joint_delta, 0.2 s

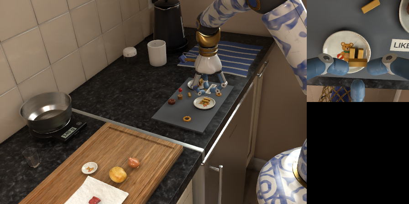R joints 16 29 -41 105 23 55 72, 357 -332 52, 0 0 -100, -76 -65 0, 23, tips 0 -21 133, 18 10 133, -14 8 130. Torso joints 533. Base. Camera 361 619 659, 16 -81 -56, -99 -14 -9

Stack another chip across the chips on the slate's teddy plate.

R506512510505509484486498t500502498i498497499m498501501
